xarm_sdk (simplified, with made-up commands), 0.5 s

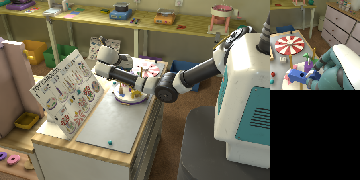R 515 -483 1023, 28 -41 -86, -73 -68 9, 5, tips 16 32 124, 17 58 126, 7 45 63, -10 43 56, -22 42 51. Base. Camera 150 540 1652, 23 -78 -58, -96 -28 0
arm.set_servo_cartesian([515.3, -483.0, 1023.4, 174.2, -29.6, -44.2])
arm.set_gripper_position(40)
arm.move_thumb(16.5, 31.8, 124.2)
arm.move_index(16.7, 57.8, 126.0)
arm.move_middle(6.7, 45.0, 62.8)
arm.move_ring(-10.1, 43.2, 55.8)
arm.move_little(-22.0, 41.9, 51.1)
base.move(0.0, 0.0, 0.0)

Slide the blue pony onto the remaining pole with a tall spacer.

arm.set_servo_cartesian([515.5, -482.7, 1006.9, 172.1, -30.4, -41.7])
arm.set_gripper_position(0)
arm.move_thumb(18.1, 46.8, 119.3)
arm.move_index(18.6, 43.3, 120.8)
arm.move_middle(6.7, 45.0, 62.6)
arm.move_ring(-10.2, 43.4, 55.6)
arm.move_little(-21.6, 41.9, 51.2)
base.move(0.0, -0.1, 0.0)
